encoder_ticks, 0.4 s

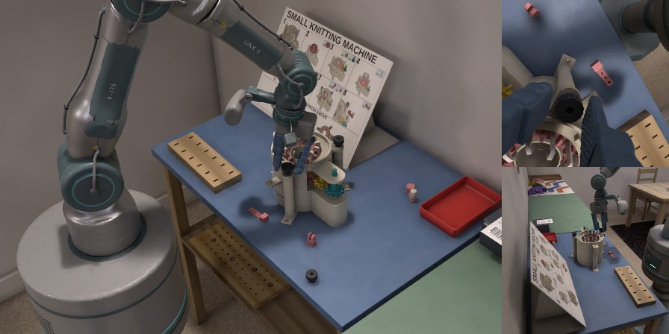R joints 20 19 119 7 51 -63, 427 -122 165, -10 14 -98, -59 79 18, 33. Torso joints 145. Base. Camera -309 -1098 1160, 43 64 -63, 79 -61 -8
2280,2263,3404,2131,2623,1337,33,145,0,0,2048

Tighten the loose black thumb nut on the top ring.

2238,2269,3396,1994,2638,843,33,145,0,0,2048
